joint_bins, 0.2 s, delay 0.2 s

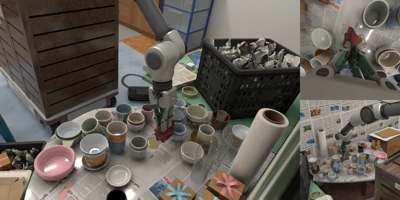R joints -6 98 34 0 37 91, 1034 -70 104, 19 2 -98, -98 -8 -20, 8. Camera 1368 -547 630, -53 61 -59, 71 70 9

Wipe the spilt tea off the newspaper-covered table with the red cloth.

128 128 128 128 128 128 12
